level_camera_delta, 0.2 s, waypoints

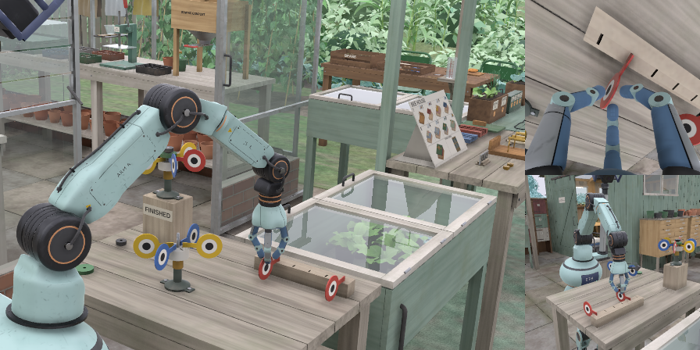R 52 774 1811, 2 100 5, 83 1 -55, 25, tips 0 -20 147, 18 10 147, -17 10 147. Base. Camera 852, 1 29 96, 100 -5 0

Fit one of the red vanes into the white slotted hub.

R500513500500500500498t500502500i498498500m502499500 B500500500
